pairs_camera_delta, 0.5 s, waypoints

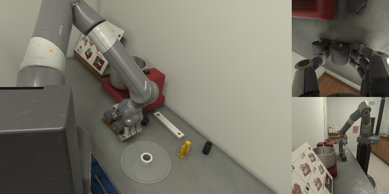R -113 128 928, -39 53 75, 54 79 -28, 65, tips 0 -45 176, 30 43 178, 0 43 178, -30 43 178. Base. Camera 691, 12 -81 -57

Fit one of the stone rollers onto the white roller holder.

position x=+0 y=+0 z=+0 rotation rx=+0.0 ry=+0.1 rz=+0.0 grip=-10 thumb thumb_x=+0 thumb_y=+5 thumb_z=+0 index index_x=+0 index_y=-5 index_z=+0 middle middle_x=+0 middle_y=-5 middle_z=+0 ring ring_x=+0 ring_y=-5 ring_z=+0 | base forward=+0 left=+0 turn_left=+0.0
